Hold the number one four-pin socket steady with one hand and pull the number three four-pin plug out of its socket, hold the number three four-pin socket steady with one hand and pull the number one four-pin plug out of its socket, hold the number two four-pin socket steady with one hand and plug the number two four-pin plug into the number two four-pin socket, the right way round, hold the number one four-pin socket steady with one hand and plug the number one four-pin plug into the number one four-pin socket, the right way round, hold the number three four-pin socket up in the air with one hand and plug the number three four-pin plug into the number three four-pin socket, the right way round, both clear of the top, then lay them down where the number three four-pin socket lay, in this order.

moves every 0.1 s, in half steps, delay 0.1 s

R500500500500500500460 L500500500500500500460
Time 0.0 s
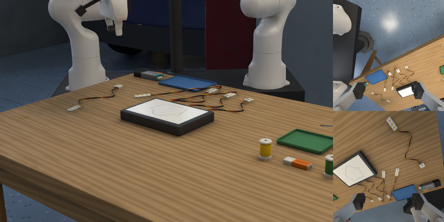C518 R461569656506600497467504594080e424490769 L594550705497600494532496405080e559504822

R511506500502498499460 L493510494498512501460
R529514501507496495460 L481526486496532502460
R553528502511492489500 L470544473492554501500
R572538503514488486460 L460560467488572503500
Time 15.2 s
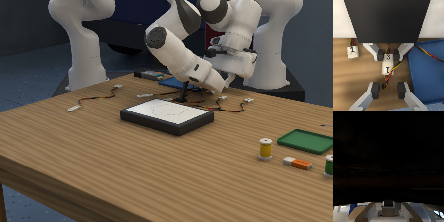C518 R532621676559569542442500581020e441519732 L542619683458586470442500581031e583493763

R499500498498514501500 L507496497500514500500
hold
hold
hold
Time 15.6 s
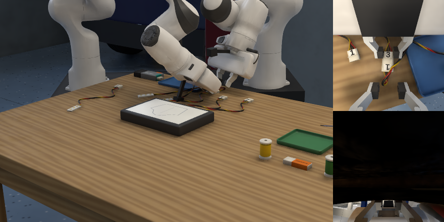C518 R532621676561570538447500585020e441517733 L543619683457586473447500585031e584492764

L500500500
hold
L499504498501502497500
L493512492505504491500
L487518488506506489500
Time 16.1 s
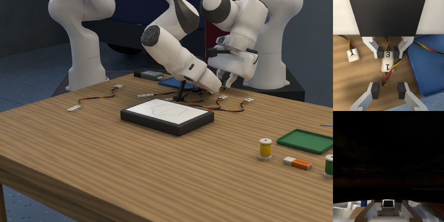C518 R532621676561570538447500585020e441518733 L542620682459588475448500586031e583493762

L483516490506506489500
L483512490505504491500
L480506489
L483502490
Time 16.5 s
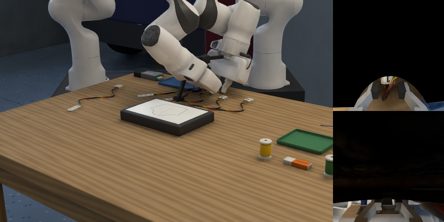C518 R532621676561570538447500585020e441517733 L539622680464591480451500587031e581494759

L499502498500500500500
hold
hold
hold
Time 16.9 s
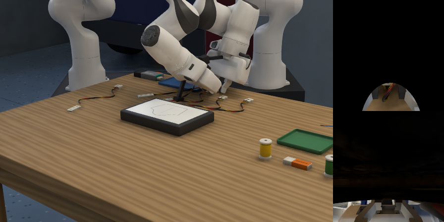C518 R532621676561570538447500585020e441517733 L539623680464591480451500587031e581495759

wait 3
L497498499
L495496498498500501500
L491496495
L491498495
L494500496
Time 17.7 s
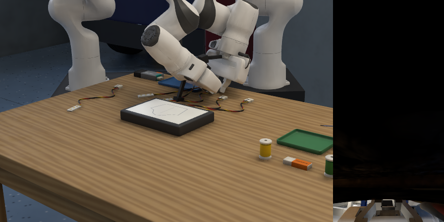C518 R532621676561570538447500585020e441517733 L537622679463591479451500587031e580495759

L497500499
hold
L498500501500500500469
hold
L500500500
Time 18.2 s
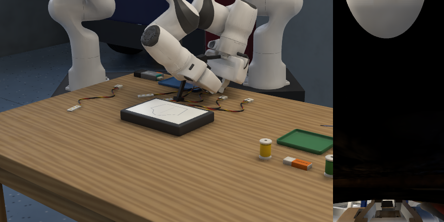C518 R532621676561570538447500585020e441517733 L537622679463591479451500587031e580495758

hold
hold
hold
hold
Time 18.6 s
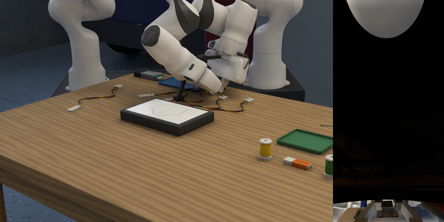C518 R532621676561570538447500585020e441518733 L537622679463591479451500587023e580495758

hold
R501498497 L506498504
R503496497498502501500 L513498505
R500496494 L516500508
R496498491498504501500 L518502508502498499500
R493500488 L518504508
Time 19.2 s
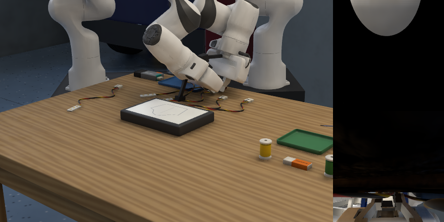C518 R534621677561570538447500585020e441517733 L538621679463590478451501587023e581494759

R489500485 L519504510
R487500484 L521504509
R486500482497504503500 L521506509
L519506510504498498500
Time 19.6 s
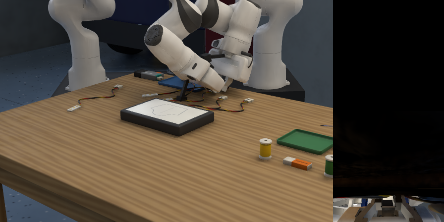C518 R535621677561569537448500585020e442518733 L541622680463590478451500587023e582494760

L510500509
R499498507500496500500 L506498508500502500500
R496498510502494499500 L505494507
R494498507 L502494504
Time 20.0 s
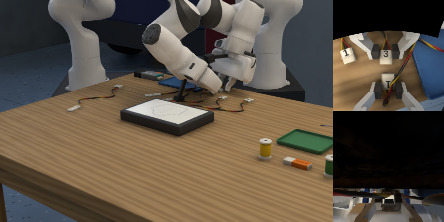C518 R533621676561570537447501585020e441517734 L543622682463591479451500587023e583493762

hold
hold
hold
R497500488502492499500 L498500505500490500500
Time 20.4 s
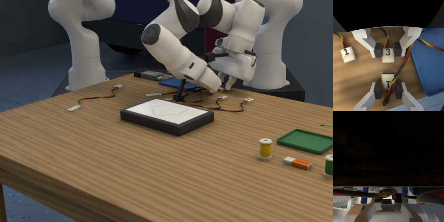C518 R532620676560570538447500585020e441517734 L543621682463591479451500587023e583493762

R492502475501484497500 L497500510500480500500
R485504459500476500500 L493502516500468500500
R483502453500474500500 L493504520500462500500
R486500460500478500500 L494504518499468498500
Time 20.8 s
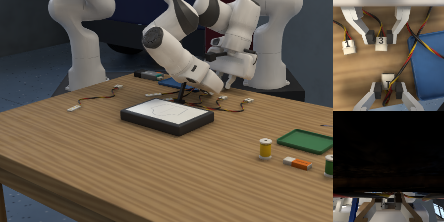C518 R530621668553570548433500574020e441525728 L542621686468590471432500574023e581493763

R489502474500484500510 L494502511501478497510
R495502489500492500509 L496502506502490499505
R498502496 L501502502500498500500
hold
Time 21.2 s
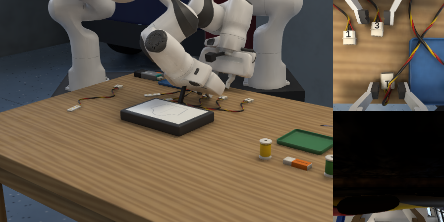C518 R528621665550570552428500569030e442529725 L542622687472591468425500566033e579493763

hold
hold
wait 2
R500496500 L501498502
R497482497 L509482511
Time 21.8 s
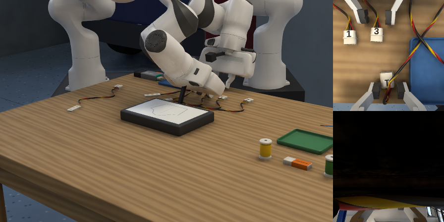C518 R528621665550570552428500569029e442529726 L542622687472591468425500566028e579493763

R491466493499498498500 L519466520
R483462496493490494500 L518462512501500497500
R476468499487482490500 L508468499505500496500
R469476504481476486500 L504474494507500495500
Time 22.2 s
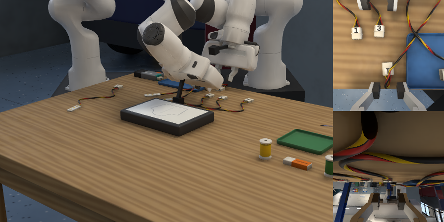C518 R525614664549570552425505565029e439525727 L545615689473591469425500566028e585489773

R461480510475466480500 L501480487508502493500
R452488515469458478500 L501486480509502490500
R447494519465450473500 L501492471514502486500
R444496523462442470500 L503496464517504482500
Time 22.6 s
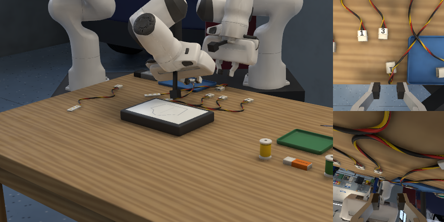C518 R516611666546573550412529538029e433517731 L545612687480595476425501567028e588489773

R440500522460438471500 L507500458520504479500
R441502524462438470500 L511500459522504476500
R442500526462438470500 L514498460524502475500
R438502523463436472500 L514500460524502475500
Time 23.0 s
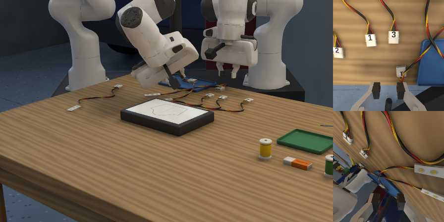C518 R503611672542577548418555483029e426510737 L547611678497600492428503569028e587491765

R439498525465434473500 L512500461524504475500
R441500524467434472500 L509500459524504475500
R440500522467434472500 L511500459524502475500
R441500524468434474500 L512498461524502475500
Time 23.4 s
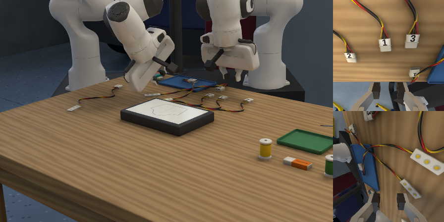C518 R490611677536582545454557432029e421503743 L550611669516598511430504571028e583497752

R441500524470432473500 L512498461524502475500
R441500524472430473500 L512500461525504477500
R438500523472430475500 L509502459525504477500
R442500526473430476500 L510500461524502475500
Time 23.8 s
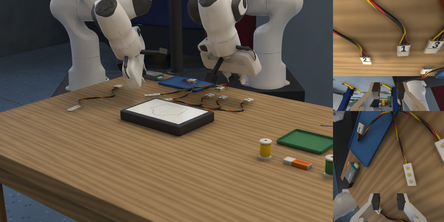C518 R476611682530585543509542410029e417498751 L553611660534590529432502573028e578508739

R441500524473430476500 L509498464522502476500
R440500522476430478500 L511500468521502478500
R441498524478430479500 L506500474519502484500
R445500525478432479500 L504502477516502487500
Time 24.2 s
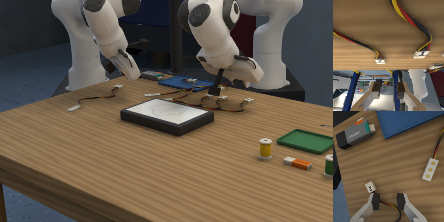C518 R463611688524589539562517424029e417494759 L555610652548577542433501574028e572521728

R454500519484444483500 L504502483511502489500
R469500513489462489500 L501502491508502493500
R483500507494478496500 L500500496
R493500505497490499500 L501500497501500497500
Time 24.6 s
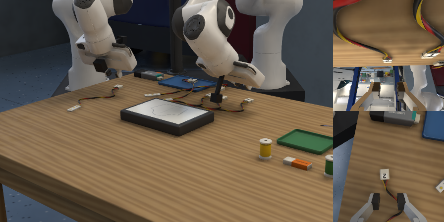C518 R454611691520591537588500452029e418492764 L556611649553570547434499575028e570528724

R497500499
hold
R500500500
hold
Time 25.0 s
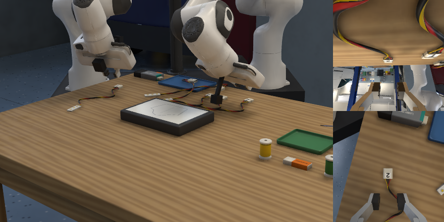C518 R454611692519591537589500454029e418492765 L556610649554570547434500575028e570529724

hold
R503508507 L504508505
R509518518 L511520511500498500500
R513528527 L516530513
R514532529500502500500 L515532511
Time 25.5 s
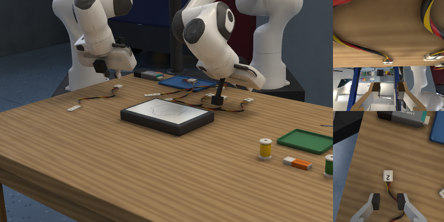C518 R455614694519591537589500454029e418492764 L558613650554569548433500574028e571528724

R508530520 L510528509
R505524511 L506522504
R502520504 L503520501
R501520502 L500518500
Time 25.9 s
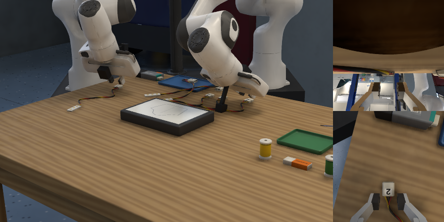C518 R457620698520591537588500453029e417493762 L560619652554569548433500574028e571528724

R499514498 L500512500
L500504500
L500500500
R500500500500500500471 L500500500500498500472
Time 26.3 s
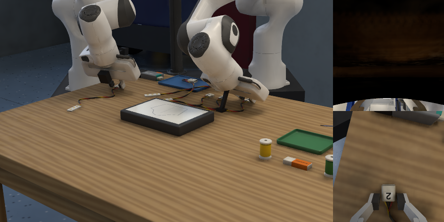C518 R457622698520591537588500453029e417493760 L560621652554570548433500575028e571529724

hold
hold
hold
hold
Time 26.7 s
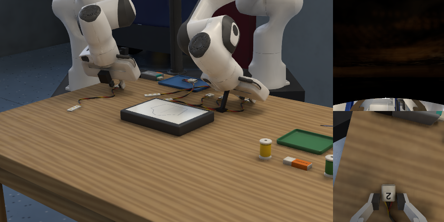C518 R456622698520591537588500453023e417493760 L560621652553569548433500574022e571529723

hold
hold
hold
R509478496500504500500 L500492500500492500500
R520456492500510500500 L500484500500480500500
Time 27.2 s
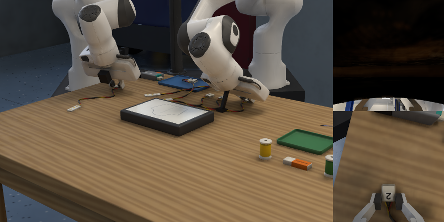C518 R457621698521591537588500452023e417493761 L560621652552569550431500572020e571529723

R533434485500518500500 L502486499500464500500
R543424478502524499500 L501496497500452500500
R561432471502532499500 L499500498503448501500
R576452464500540500500 L499498498503446501500
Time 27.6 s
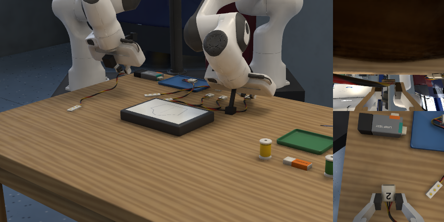C518 R467605693526591532577500436023e423490770 L560619652533570563411501546020e575533720

R583476460499546498500 L499498498501446502500
R589490459499548498500 L501498497501446502500
R591500458499550498500 L501496497501446502500
R591502458499550498500 L499498498500446500500
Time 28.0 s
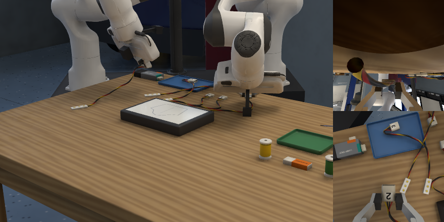C518 R486602684536591521549501413023e423492764 L559618651505569572400500506020e581534718

R591502458497550499500 L499496498500446500500
R593502458497550499500 L499496498501446502500
R596502459497550499500 L502498499499446503500
R594504461497548499500 L502496499498446501500
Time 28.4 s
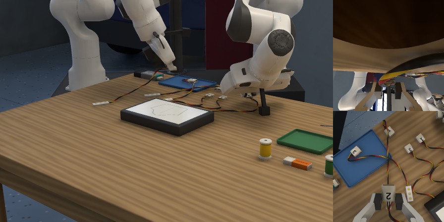C518 R507602675541591506512501401023e426497754 L559618651476569568406500466020e587528720

R594512461497548499500 L499496498498446501500
R594520460497548499500 L501498497498446501500
R593532462497548499500 L500498500500448500500
R591542463497546499500 L500496500500450500500
